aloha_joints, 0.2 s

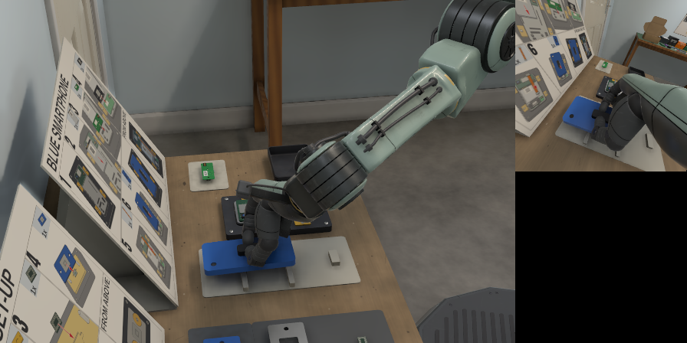R joints -57 39 42 -40 -94 139, 540 428 36, 33 10 -94, 29 -96 0, 5, tips 23 37 129, 25 68 132, 8 54 76, -14 52 67. Torso joints 713. Base. Camera 336 1304 756, 18 -82 -54, -98 -20 -2
[-1.001, 0.675, 0.741, -0.691, -1.634, 2.433, 0.05, 0.023, 0.037, 0.129, 0.025, 0.068, 0.132, 0.008, 0.054, 0.076, -0.014, 0.052, 0.067, 0.713, 0.000, 0.000, 0.000]

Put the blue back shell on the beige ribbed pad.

[-1.010, 0.747, 0.572, -0.687, -1.565, 2.501, 0.00, 0.024, 0.045, 0.125, 0.027, 0.056, 0.125, 0.008, 0.054, 0.076, -0.014, 0.052, 0.067, 0.713, 0.000, 0.000, 0.000]
